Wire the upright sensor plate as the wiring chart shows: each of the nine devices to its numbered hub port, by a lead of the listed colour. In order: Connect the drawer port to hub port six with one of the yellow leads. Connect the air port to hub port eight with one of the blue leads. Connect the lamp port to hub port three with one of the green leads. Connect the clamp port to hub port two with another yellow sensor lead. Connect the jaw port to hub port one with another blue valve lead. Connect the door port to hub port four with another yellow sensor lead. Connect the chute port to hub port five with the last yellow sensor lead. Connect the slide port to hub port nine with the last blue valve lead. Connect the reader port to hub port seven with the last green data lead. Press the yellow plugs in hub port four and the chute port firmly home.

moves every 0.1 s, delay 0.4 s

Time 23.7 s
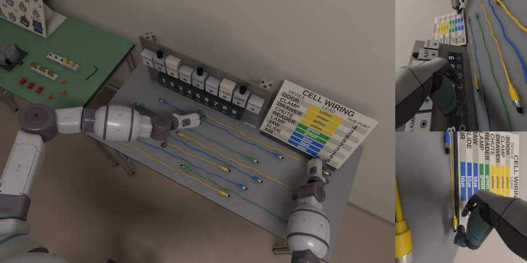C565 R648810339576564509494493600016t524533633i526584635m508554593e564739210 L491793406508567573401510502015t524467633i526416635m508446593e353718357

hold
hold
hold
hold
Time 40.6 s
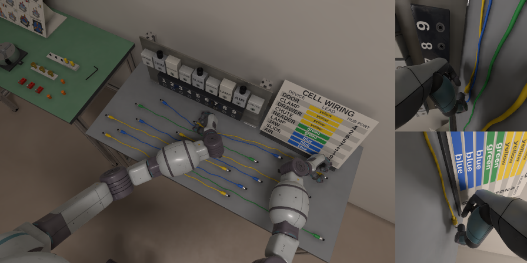C565 R649813336568561461555493583010t524537633i526580635m508554593e554750233 L496814407435561545447507415009t524463633i526421635m508446593e411779318

R500510501t500499500i500499500m500500501 L499509501t500501500i500501500m500499500
R500509500i500499500m500500501 L500508500t500499500m500499500
Rt501505499i501496498m500500498 L500506500t502495499i501504499m500500498
Rt501505499i501494498m500499496 Lt502499501i500499500m500501500
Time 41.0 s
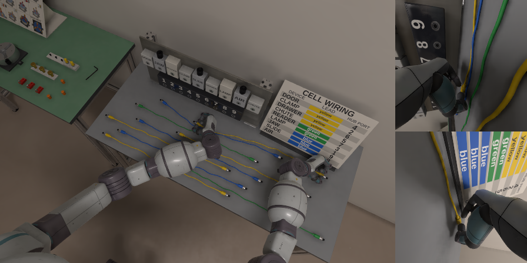C565 R649815334567562459557493582009t524537633i526578635m508554593e553751234 L495816407436561547446507416009t524464633i526422635m508446593e410781318

R501504500499500500500 Lt502499501i500501500
R501504501t501502500i500497500m500500496 Lt503499502i499497501
Rt501498501i500501501m500500496
Rt500498501m500500496 Lt505499502
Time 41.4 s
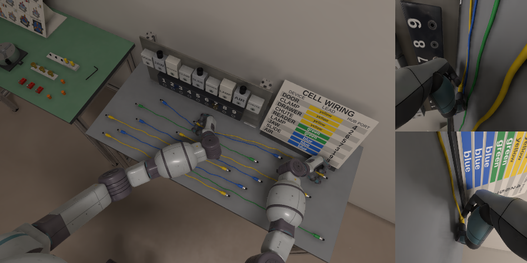C565 R649817335567562459557492582005t524540632i527575634m509554592e552752236 L495818407436561547446507416006t522462632i527426634m509445592e410781317

Rm500501499 L500500502
Rt500498501m500501502 L500497503t505499501
Ri500501501m500501503 L503497506t505499501
Rt501499501m500500503 L506499510t503499500
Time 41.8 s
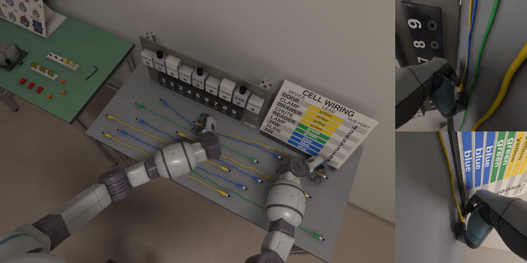C565 R649817335567561458557493582002t524541632i527573634m509554587e552752236 L495817407436561547446507416006t521461633i526423635m509446593e410781317

Rm500500503 L509501511e509487504
L508502510500501500500e507487506
Rm500500502 L505502507t500499500e503490506
L501503503e499495505
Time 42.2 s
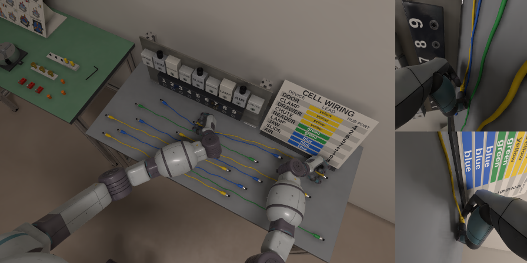C565 R649817335567561458557493582004t523540632i527573634m509555588e552752236 L496816408436561546446507416006t526461634i526423635m509446593e410780318

L499506500t499500499e497500503
L499508499
L499508499
hold
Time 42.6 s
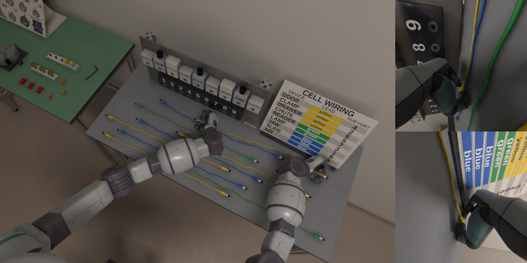C565 R649817335567561458557493582004t523540632i527573634m509554591e552752236 L498816412436561547445507417005t526460634i526423635m509446593e413775320

Lt502503502
hold
Rt501500501i500500501 Lt502502503i500502500
Rt501504499i500496499m500500499 Lt502498502i501505500
